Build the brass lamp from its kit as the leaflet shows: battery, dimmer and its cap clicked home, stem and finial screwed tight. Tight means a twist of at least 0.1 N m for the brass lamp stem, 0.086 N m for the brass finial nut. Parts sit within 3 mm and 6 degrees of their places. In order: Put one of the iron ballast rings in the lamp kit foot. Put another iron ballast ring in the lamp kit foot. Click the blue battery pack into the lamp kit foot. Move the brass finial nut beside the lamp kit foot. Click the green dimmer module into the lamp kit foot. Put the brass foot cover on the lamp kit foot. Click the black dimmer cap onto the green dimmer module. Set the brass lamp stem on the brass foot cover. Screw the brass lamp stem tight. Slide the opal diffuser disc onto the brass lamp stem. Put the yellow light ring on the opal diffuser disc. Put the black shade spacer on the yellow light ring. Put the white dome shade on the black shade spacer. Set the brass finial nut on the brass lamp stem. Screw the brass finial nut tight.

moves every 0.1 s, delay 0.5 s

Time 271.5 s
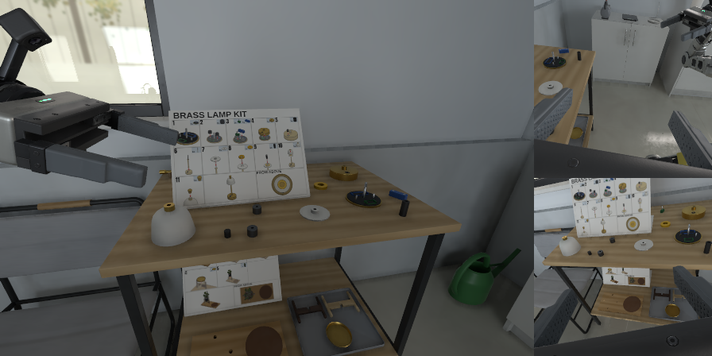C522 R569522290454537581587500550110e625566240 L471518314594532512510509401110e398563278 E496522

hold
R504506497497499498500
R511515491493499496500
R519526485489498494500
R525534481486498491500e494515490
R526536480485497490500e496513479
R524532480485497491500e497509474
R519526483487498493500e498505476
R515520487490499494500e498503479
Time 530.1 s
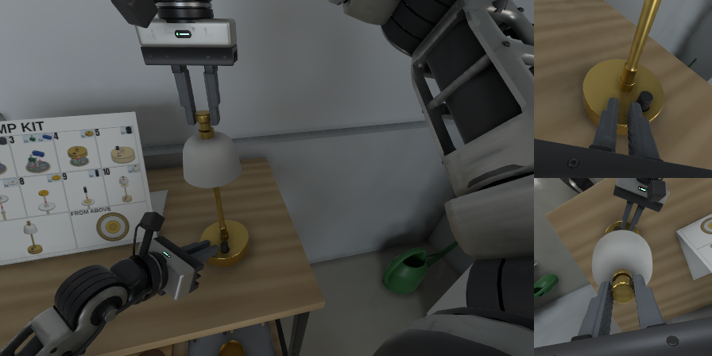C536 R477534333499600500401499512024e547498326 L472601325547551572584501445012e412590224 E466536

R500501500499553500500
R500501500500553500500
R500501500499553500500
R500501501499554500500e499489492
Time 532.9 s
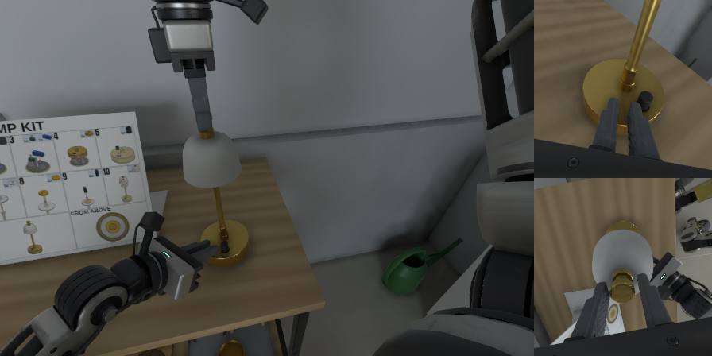C536 R477534333500600500528500404032e546478311 L472600325547551572584501445012e412590224 E466536

R500501501500444500500
R500500501500444500500
R500501501500445500500
R500501501500445500500
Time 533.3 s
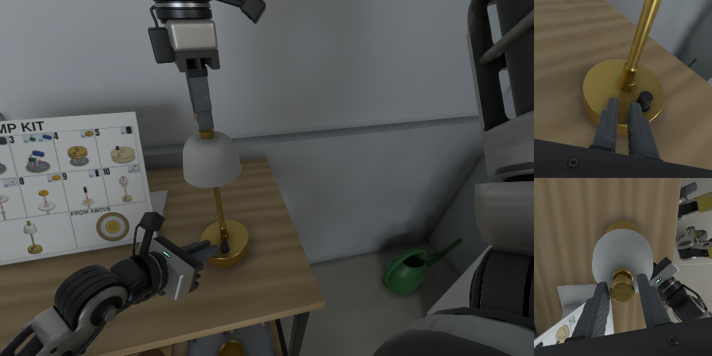C536 R477534333500600500555500416032e546481313 L472600325547551572584501445012e412590224 E466536

R499501501500444500500e500509507
R499500501500444500500
R500500501500444500500
R500501501500444500500
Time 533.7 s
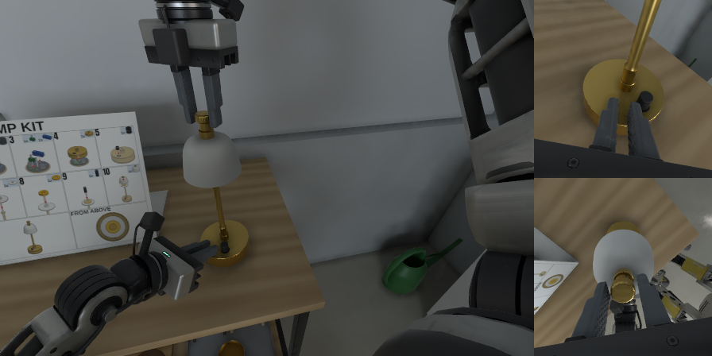C536 R477534333500600500596500473032e547485317 L472600325547551572584501445012e412590224 E466536

R500501501500444500500
R500501500500444500500e499507505
R500501500500444500500
R500500501500444500500
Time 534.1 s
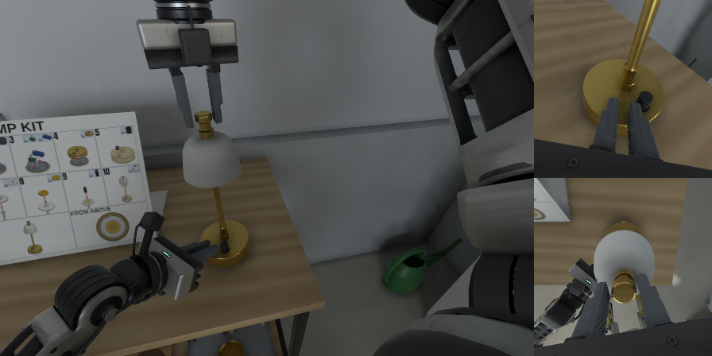C536 R477534333500600500580500560032e547491322 L472600325547551572584501445012e412590224 E466536

R499501501500445500500
R499501501500445500500
R500501501500444499500e498507504
R500500501500444500500
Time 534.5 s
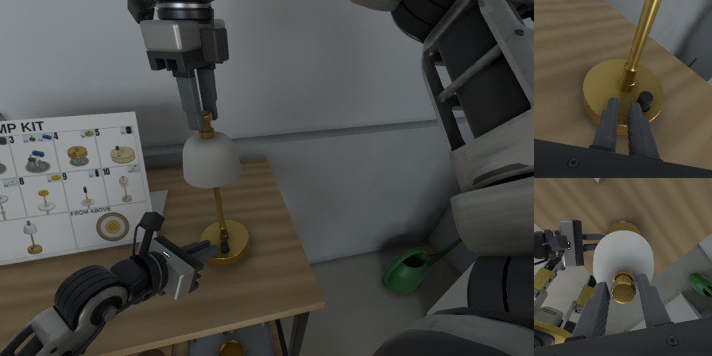C536 R477534332500600500510500599032e547495325 L472601325547551572584501445012e412590224 E466536

R499500500500444500500e498506503
R500501501500444500500e500500500
R500501501500444500500
R500500501500444500500e499502501
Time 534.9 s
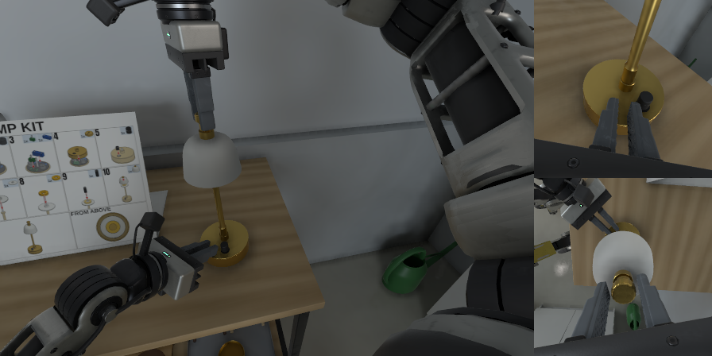C536 R477535333500600500443500582032e546498327 L472601325547551572584501445012e412590224 E466536

R500501501500444500500e500498499
R499500500500444500500
R499500500500447500500
R500501501500465500500
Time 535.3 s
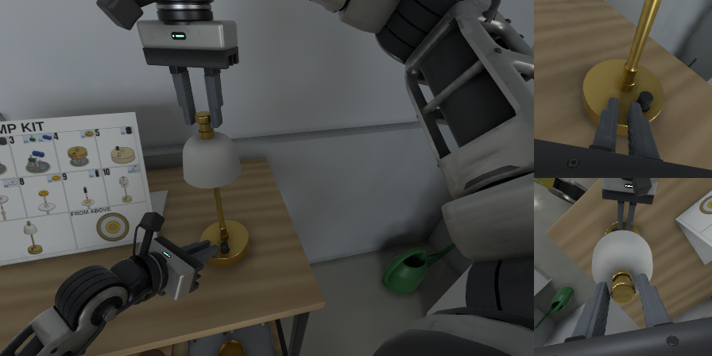C536 R477534333499600500400499504032e546500328 L472601325547551572584501445012e412590224 E466536

R500501501500486500500
R500501501
hold
R500501501500500499493
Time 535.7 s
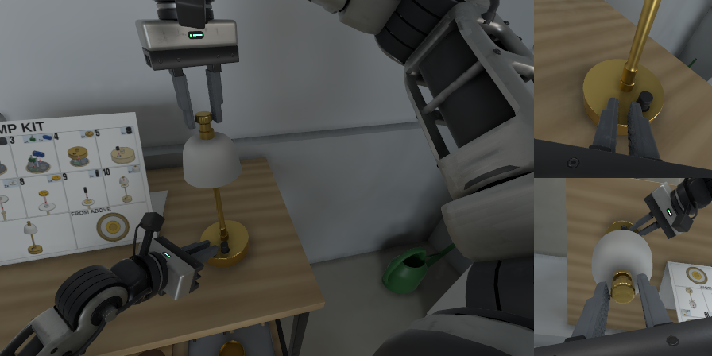C536 R477534332499600500422499437032e546501328 L472601325547551572584501445012e412590224 E466536

hold
R499500501500500500493
Re501497498
R499500501500503500500
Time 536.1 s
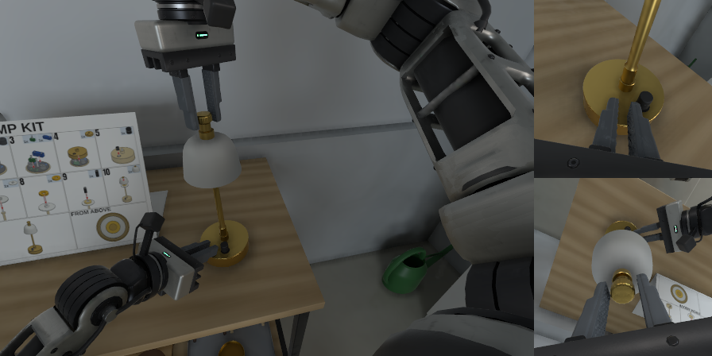C536 R477534333499600500437499422032e545502329 L472601325547551572584501445012e412590224 E466536

R499500501500521500500
R500500501500542500493
R500501501500553500504e503491496
R499501501500555500500
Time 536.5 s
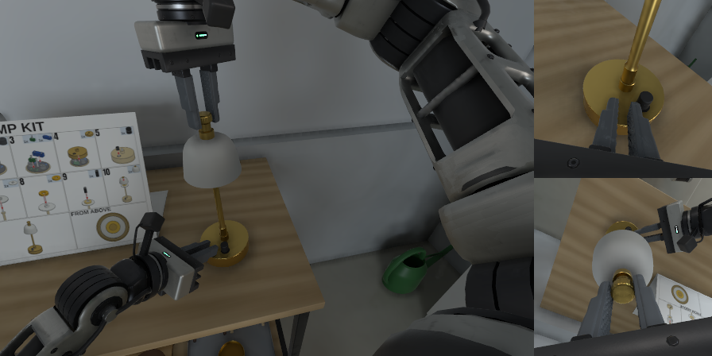C536 R477534333500600500437500422024e545502328 L472601325547551572584501445012e412590224 E466536

R499501501500556500500
R500501501500556500500e502491495
R500501501500556500500
R500501501500556500500
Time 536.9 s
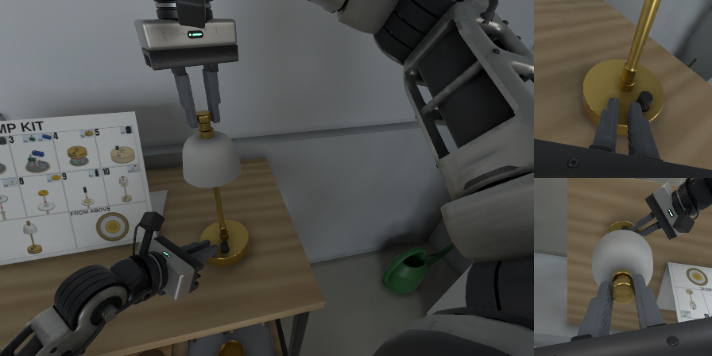C536 R477534333500600500408500462024e546499327 L472601325547551572584501445012e412590224 E466536

R500501501500556500500e502489493
R500501501500556500500
R500501501500556500500
R500501501500555500500
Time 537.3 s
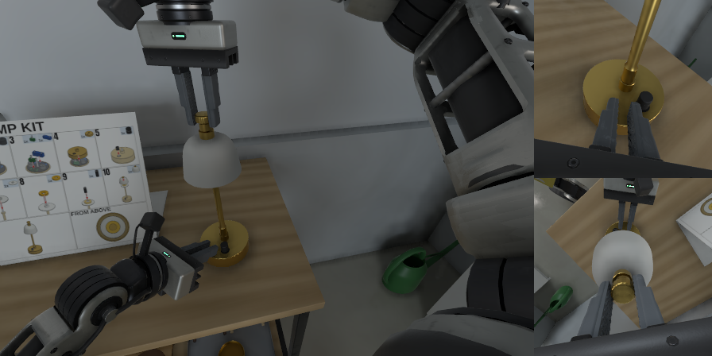C536 R477535333500600500405500532024e547497326 L472601325547551572584501445012e412590224 E466536

R500501500500555500500e500488492
R500501500500556500500
R500501500500556500500
R500501501499556500500
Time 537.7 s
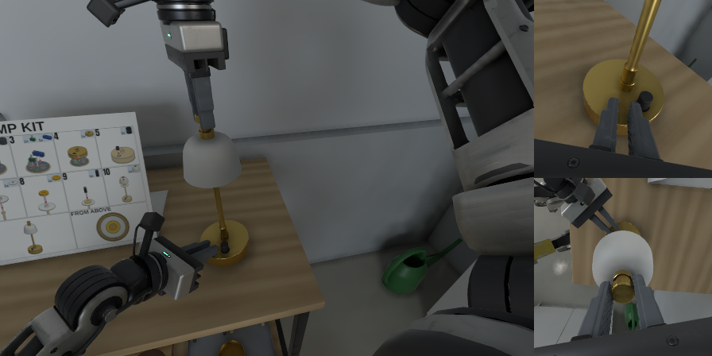C536 R477535333500600500459500591024e547492323 L472601325547551572584501445012e412590224 E466536

R500501501499556500500e498488489
R500501500500556500500
R500501500500556500500
R500501500499555500500e498495496
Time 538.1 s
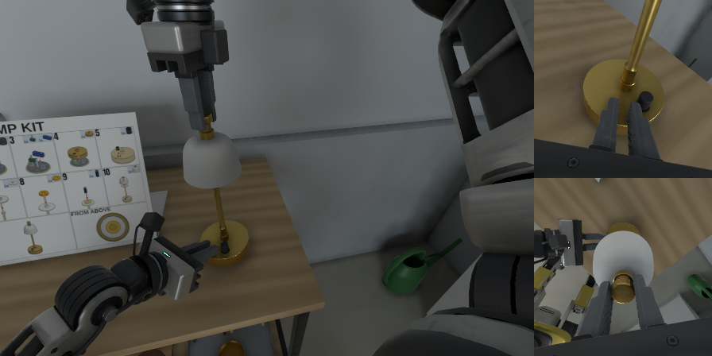C536 R477535333500600500538500592024e548488320 L472601325547551572584501445012e412590224 E466536

R499501501499556500500e499499500
R499501501499556500500e499499500
R500501500500556500500e500501501
R500501500500556500500
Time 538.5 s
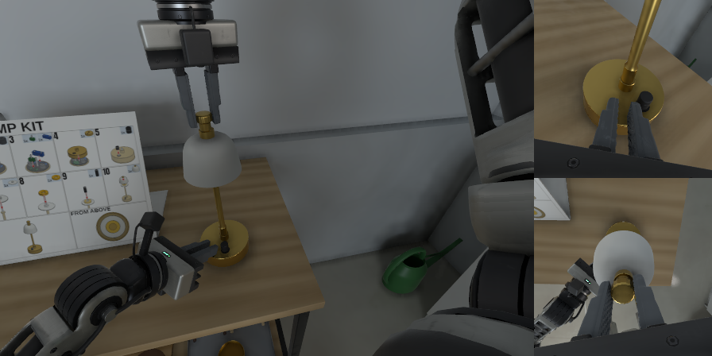C536 R477534333500600500597500525024e547482315 L472600325547551572584501445012e412590224 E466536

R500501501500556500500e500500500
R500501501499554500500
R500501501499537500500
R500501501500516500500
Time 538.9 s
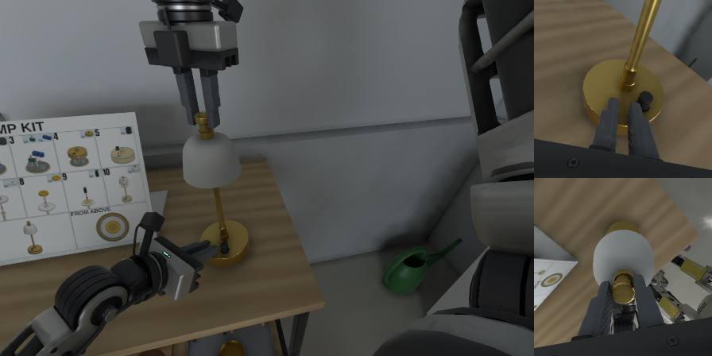C536 R477535333500600500585500447024e547482315 L472601325547551572584501445012e412590224 E466536

hold
hold
R500500501500500500520 L499500499
R500499501 L498490498
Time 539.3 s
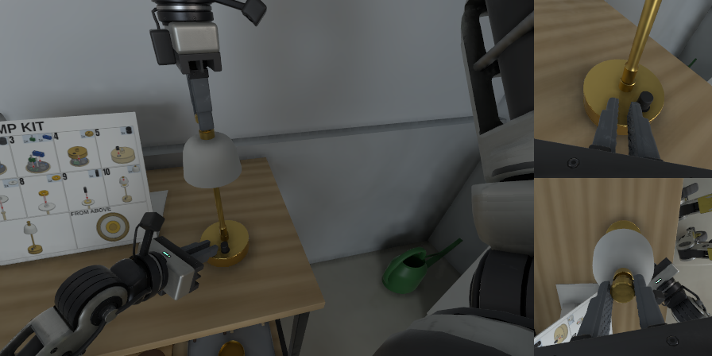C536 R477535333499600500531500405025e547481314 L472601325547551572584501445012e412590224 E466536

R500489500 L495482493
R501477499 L490480484
R506472499 L480486473
R515475500 L471492467
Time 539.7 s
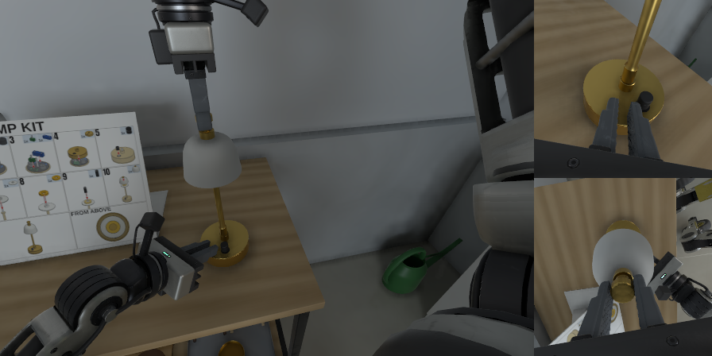C536 R477535333500600500528500404026e547481314 L472601324547552572584500445012e412590224 E466536

R530482501 L465495465
R543489501 L463495467
R550493502 L463495469
R549494501e543515502 L465496471
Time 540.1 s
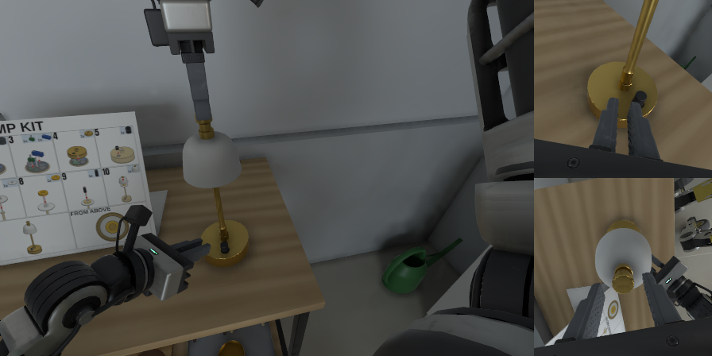C536 R478527332499600500529500404044e547479312 L467593318546553571584500445012e407588220 E466536

R544494501e537517502 L469496474
R538495501 L474497479
R529496501 L479498483
R522497501 L484499487
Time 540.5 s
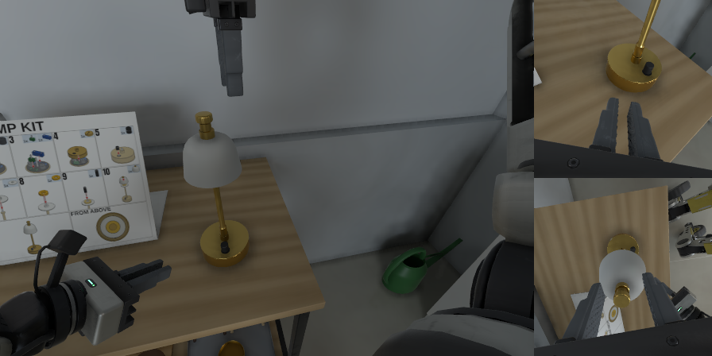C536 R494521333499600500528500404044e562480310 L452591304546553571584500445012e396581202 E466536

R512498501 L491499493
R504500500
hold
hold
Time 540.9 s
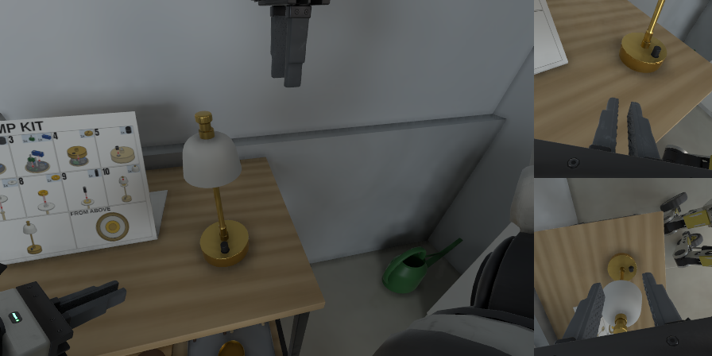C536 R510519333499600500529500404044e575486310 L440589294546553571584500445012e391572188 E466536

hold
hold
R500500500
hold
hold
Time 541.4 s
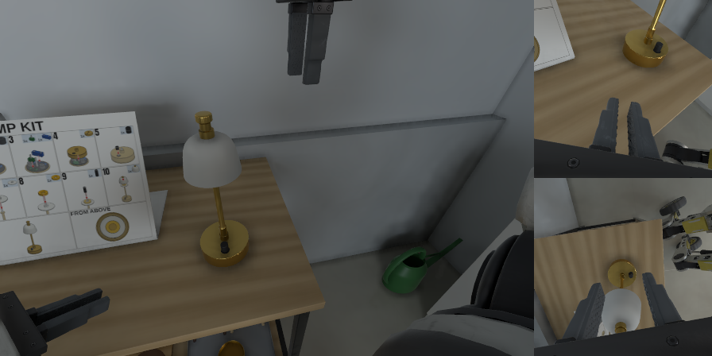C536 R513518333499600500529500404044e578487309 L438589292546553571584500445012e390570185 E466536

hold
hold
R500500499
hold
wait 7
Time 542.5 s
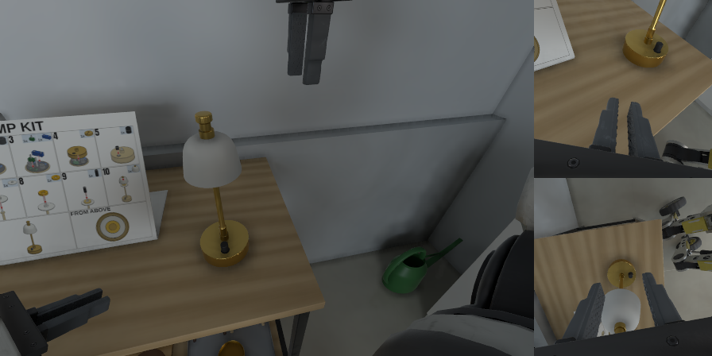C536 R513518333499600500529500404044e578487309 L438589292546553571584500445012e390570185 E466536

hold
hold
hold
hold
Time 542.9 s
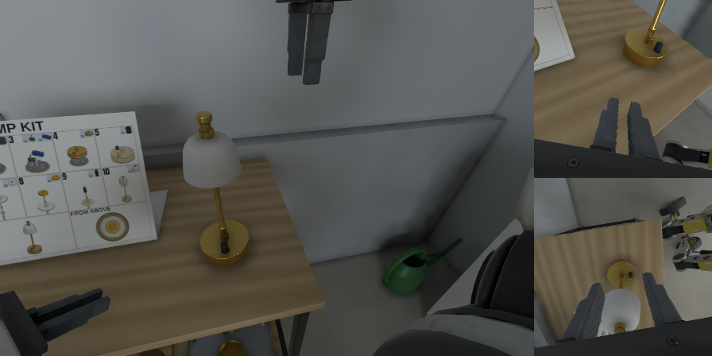C536 R513518333499600500529500404044e578487309 L438589292546553571584500445012e390570185 E466536

hold
hold
hold
hold
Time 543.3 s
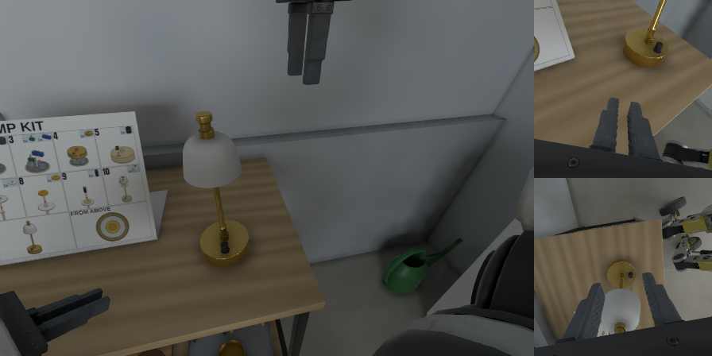C536 R513518333499600500529500404044e578487309 L438589292546553571584500445012e390570185 E466536

done
